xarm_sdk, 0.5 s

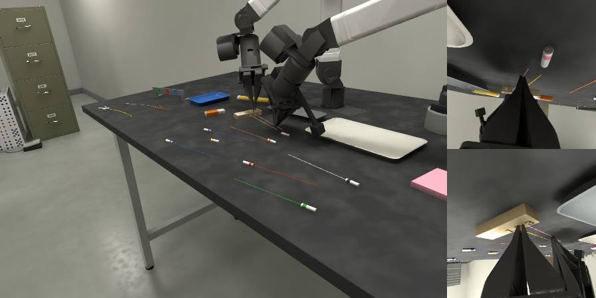R 285 -390 877, 28 52 -81, -87 50 2, 2. L 304 -257 866, -5 -69 -72, 100 -9 2, 0. Camera 767 356 1142, -40 -82 -41, -88 47 -8
right.set_servo_cartesian([285.3, -390.3, 877.2, 178.6, 36.3, -120.8])
right.set_gripper_position(27)
left.set_servo_cartesian([304.0, -257.4, 865.7, 178.5, 43.9, 83.8])
left.set_gripper_position(0)

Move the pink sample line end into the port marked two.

right.set_servo_cartesian([285.0, -390.2, 877.2, 178.6, 36.2, -120.7])
left.set_servo_cartesian([301.2, -263.0, 868.1, 178.4, 42.6, 84.6])
